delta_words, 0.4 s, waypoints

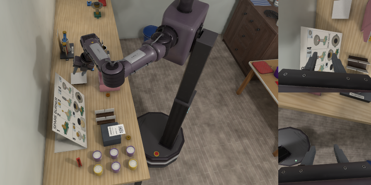R 164 1175 1316, -36 93 10, -36 -24 90, 50. L -277 976 933, -41 91 6, 90 40 19, 40. Base. Camera 2105, 7 77 64, 100 -9 0

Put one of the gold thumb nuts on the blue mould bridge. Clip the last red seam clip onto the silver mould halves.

R left 1 near 1 tipaway 0 L left 1 down 1 near 1 B417600502
